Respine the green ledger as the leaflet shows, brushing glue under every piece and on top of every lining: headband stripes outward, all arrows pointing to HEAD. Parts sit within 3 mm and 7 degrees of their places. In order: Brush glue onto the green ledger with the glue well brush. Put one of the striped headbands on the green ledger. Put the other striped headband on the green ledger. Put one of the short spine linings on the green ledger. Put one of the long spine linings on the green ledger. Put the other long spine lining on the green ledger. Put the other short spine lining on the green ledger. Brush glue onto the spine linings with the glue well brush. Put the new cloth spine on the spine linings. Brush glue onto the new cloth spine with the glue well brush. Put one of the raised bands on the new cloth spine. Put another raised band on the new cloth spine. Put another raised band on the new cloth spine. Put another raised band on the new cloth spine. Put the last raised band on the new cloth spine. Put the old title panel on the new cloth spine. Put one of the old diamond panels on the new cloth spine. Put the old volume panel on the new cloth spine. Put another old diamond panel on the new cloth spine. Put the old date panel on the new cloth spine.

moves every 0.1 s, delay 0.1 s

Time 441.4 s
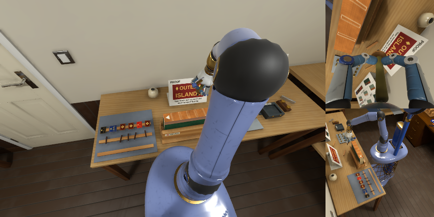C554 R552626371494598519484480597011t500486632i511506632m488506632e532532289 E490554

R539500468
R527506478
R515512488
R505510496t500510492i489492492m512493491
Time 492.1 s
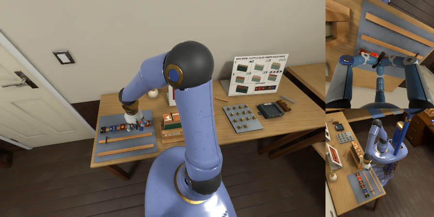C554 R463658337497600501400497499007t500486632i508506630m492506631e511540303 E490554

R525476504499498499500
R526476504
R526476504500499499500
R527478505500498499500
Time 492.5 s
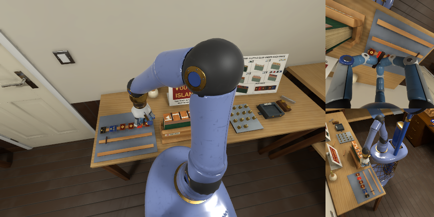C554 R474648338497600500400497497007t500486632i508506630m492506631e519535295 E490554

R529481505
R532485505
R533489505500498499500
R534492506
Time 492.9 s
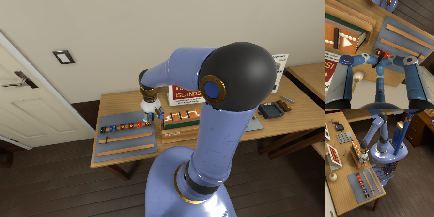C554 R488641340498600501400498495007t500486632i508506630m492506631e525532284 E490554

R535495506500498499500
R535498505
R535500505500498499500
R535500505
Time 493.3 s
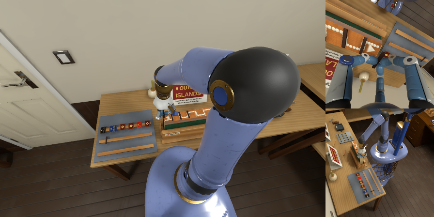C554 R501639342498600501400498493007t500486632i507506630m492506631e527531281 E490554

R535500506499498499500
R535500506500498499500
R536500506500498499500
R535499505
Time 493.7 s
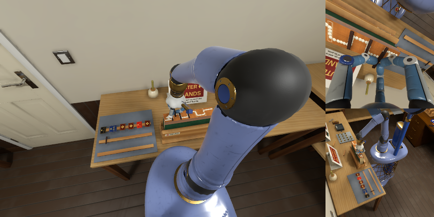C554 R516640345498600500401499490007t500486632i507506630m492506631e529531279 E490554

R535499505500498499500
R535500505
R535500505500498499500
R535500506
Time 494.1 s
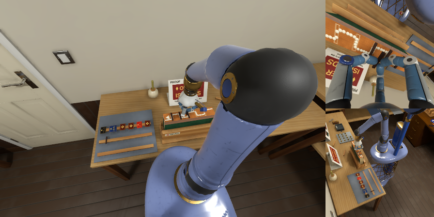C554 R530639347499600500401499487007t500486632i507506630m492506631e531531280 E490554

R535501506500498499500
R529505504
R518511503
R508513501
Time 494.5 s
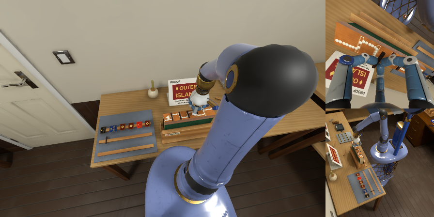C554 R543641349499600500401499485007t500486632i507506630m492506631e534531283 E490554

R503507500
hold
hold
R500500500
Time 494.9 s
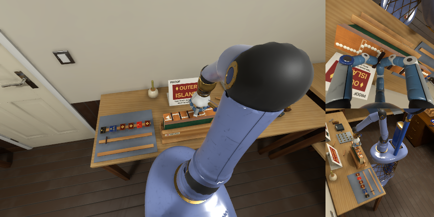C554 R545643349500600500401500485007t500486632i507506630m492506631e535532285 E490554

R500502500500499500500
R500506500
R500508501
R500508501
R500506500
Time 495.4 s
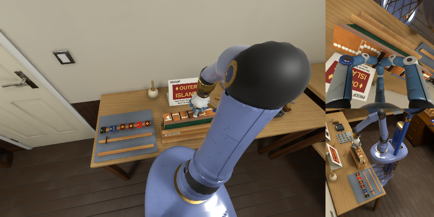C554 R545646349500600500401500484007t500486632i507506630m492506631e535532287 E490554

R500503500500499500500
R500501500
hold
hold
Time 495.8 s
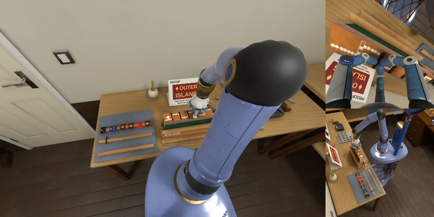C554 R545647349500600500401500483007t500486632i507506630m492506631e535532288 E490554

R500501500
R500502499
R500502499
hold
hold
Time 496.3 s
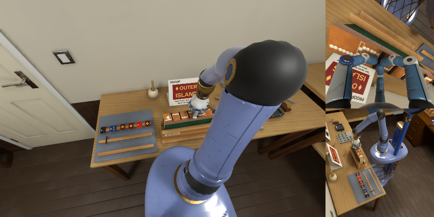C554 R545648349500600500401500483007t500486632i507506630m492506631e535532288 E490554

Rt500503499i499498499m501498499
Rt500500499i503500500m497500500
Rt500497500i507502501m493502501
Rt500496501i508503502m492503502
Rt500496501i507503502
Ri503502502
Rt500499500i501501501
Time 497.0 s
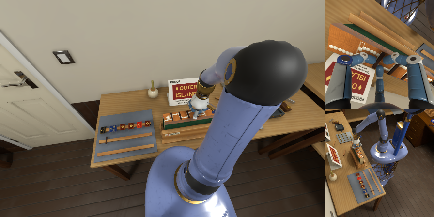C554 R545648349500600500401500483019t500482633i515509632m485508632e535532288 E490554

hold
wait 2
R500495500
R498492500
R493494499
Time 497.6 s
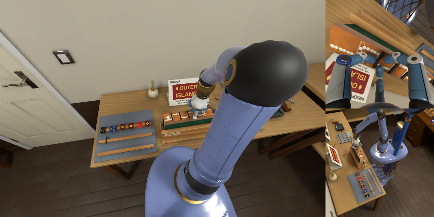C554 R545647349500600500401500483021t500481633i516510633m484509633e535532288 E490554

R488498498
R490503499
R496505500
hold
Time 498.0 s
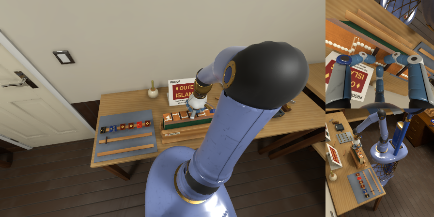C554 R541647348500600500401500483021t500481633i516510633m484509633e534532287 E490554

hold
hold
R499491500
R496482500t500499502
R483479497t500500501
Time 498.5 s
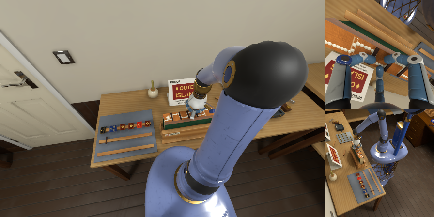C554 R541646348500600500401500483021t500482632i516510633m484509633e534532286 E490554

R467484495
R454491493
R448497492
R445499492500500501500
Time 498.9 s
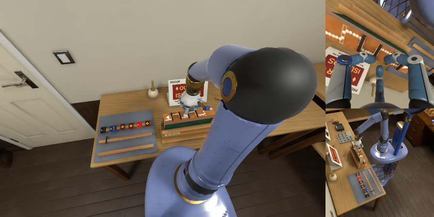C554 R529639347500600500401500483021t500481633i516510633m484509633e531531280 E490554

R444500492
R445500492
R445500493
R445502493
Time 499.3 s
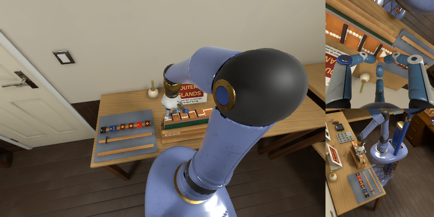C554 R506639343500600500401500483021t500482633i516510633m484509633e528531280 E490554

R445506492
R446512492499500502500
R447517493
R450523493
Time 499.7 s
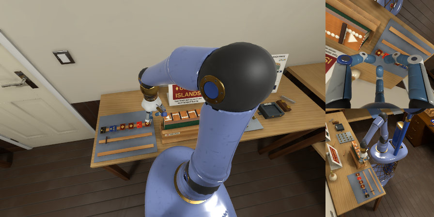C554 R483641340500600500401500483021t500482633i516510633m484509633e523532287 E490554

R452527493
R453530493
R453530493
R454530493501500502500
